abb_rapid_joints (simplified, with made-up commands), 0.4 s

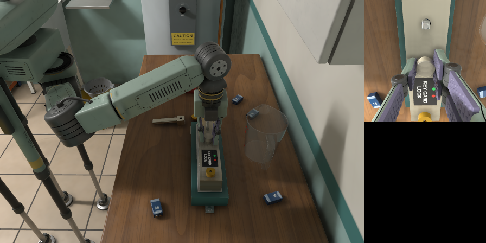R joints 62 108 -75 82 -74 106 -71, 739 -176 121, 1 0 -100, 100 9 1, 23. Torso joints 611. Base. Camera 730 -742 702, -9 73 -68, 99 10 -2
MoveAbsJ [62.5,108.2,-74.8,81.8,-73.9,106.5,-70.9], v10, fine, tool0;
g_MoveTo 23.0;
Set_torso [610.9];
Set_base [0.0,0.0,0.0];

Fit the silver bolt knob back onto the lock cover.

MoveAbsJ [62.1,108.6,-74.7,80.9,-73.3,107.2,-71.2], v10, fine, tool0;
g_MoveTo 12.3;
Set_torso [610.1];
